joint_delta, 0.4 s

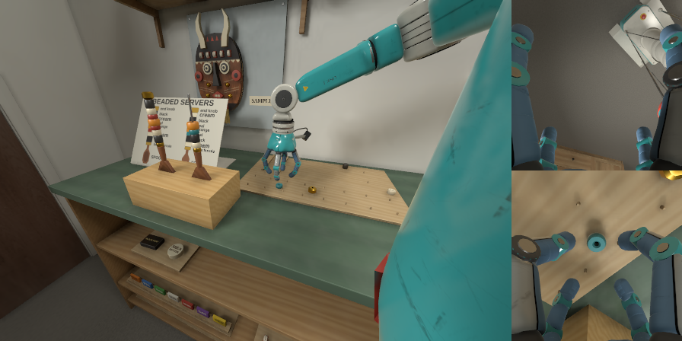R joints 51 86 -74 101 -92 64 97, 397 -481 865, 0 0 -100, -35 94 0, 55, tips 0 -34 123, 34 0 124, 0 34 123, -34 0 123. L joints 112 49 -67 78 -66 111 -30, 454 160 1274, 0 0 -100, 0 -100 0, 126, tips 0 73 123, 73 0 123, 0 -73 123, -73 0 123. Torso joints 478. Base. Head -49 26. Camera 137 -69 1103, 59 -68 -44, -75 -66 0

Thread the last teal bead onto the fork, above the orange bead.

R510488473490495486503492t500505500i494500500m500496500r504500500 L499500500501499499500500 T501 B500500500
